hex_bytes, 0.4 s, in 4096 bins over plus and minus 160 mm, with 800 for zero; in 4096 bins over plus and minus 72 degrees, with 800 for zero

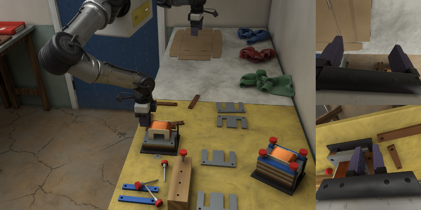R -81 727 1021, 1 100 0, 16 0 99, 19. L 192 614 1728, 0 100 0, -33 0 -94, 94. Base. Camera 793, -2 54 84, 100 4 0

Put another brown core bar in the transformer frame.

7D47998718037F580DFEC800800800800800800000800800800
